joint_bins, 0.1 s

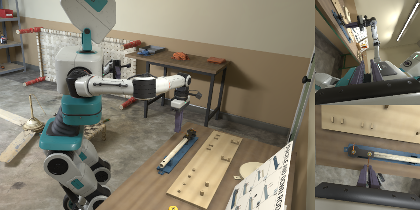R joints 102 37 -105 89 -80 83 87, 513 -199 76, 0 0 -100, -61 -79 0, 7. L joints -24 33 36 139 -45 82 -146, 232 149 239, 5 -100 0, -1 0 100, 24. Torso joints 296. Base. Camera 168 -1369 701, 18 91 -38, 98 -17 6

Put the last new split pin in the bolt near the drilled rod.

128 128 128 127 128 128 127 0 128 128 128 128 128 128 128 47 128 128 128 128
